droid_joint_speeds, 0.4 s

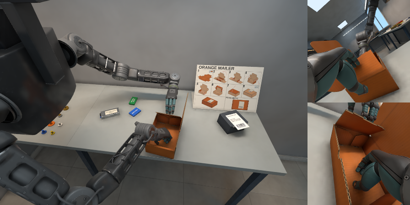R joints 42 17 -77 89 27 -52 37, 477 90 868, -3 6 -100, 77 64 1, 28, tips 15 26 124, 21 69 126, 4 69 125, -12 69 121. L joints 27 35 -20 65 111 -92 -96, 512 246 957, -4 -57 -82, 6 82 -57, 67, tips 15 -5 125, 21 -87 125, 4 -88 126, -13 -89 122. Torso joints 464. Base. Camera 505 -424 1607, -9 75 -66, 99 10 -2

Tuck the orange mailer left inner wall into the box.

[0.00, 0.00, 0.00, 0.00, 0.00, 0.00, 0.00, 0.67, 0.000, -0.004, 0.000, 0.000, 0.000, 0.000, 0.000, 0.000, 0.000, 0.000, 0.000, 0.000, 0.11, -0.12, -0.20, -0.08, -0.27, 0.07, -0.06, 0.60, 0.003, -0.063, -0.006, -0.002, 0.045, -0.002, 0.000, 0.020, -0.003, 0.000, 0.010, 0.000, 0.000, 0.000, 0.000, 0.000]
